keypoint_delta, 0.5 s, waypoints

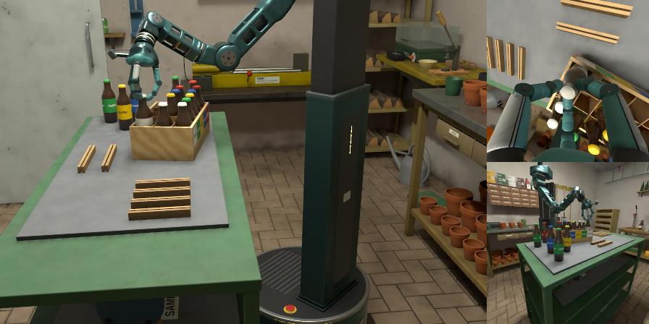R -316 353 1493, -5 96 -29, 17 30 94, 20, tips 0 -18 151, 17 10 151, -16 9 151. Base. Camera 1422, 0 36 93, 100 1 0

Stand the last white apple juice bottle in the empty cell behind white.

R501526500502504515497495486t500516492i476487485m525488485 B500500500
